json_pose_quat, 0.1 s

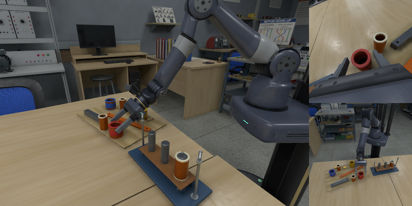R 682 52 817, 75 34 -57, 42 -91 0, 75. Base. Camera 540 636 1160, -2 -92 -39, -100 2 1
{"arm": {"position": [0.682, 0.052, 0.817], "rotation": [0.099, -0.866, -0.190, -0.453], "gripper": 0.075}, "base": [0.000, 0.000, 0.000]}

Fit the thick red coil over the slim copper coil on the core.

{"arm": {"gripper": 0.048}}
